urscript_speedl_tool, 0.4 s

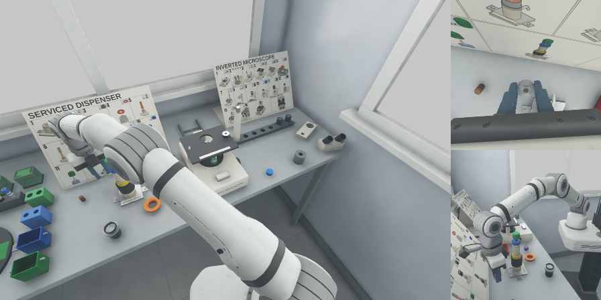R -459 612 472, 4 100 -2, 75 -2 67, 27. Base. Camera 1525, 0 72 69, 100 0 0

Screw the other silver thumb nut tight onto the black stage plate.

speedl(in_tool([-0.102, 0.163, -0.159, -0.01, -0.15, -1.56]), a=5)
rq_move(252)
set_base([0.000, 0.000, 0.000])
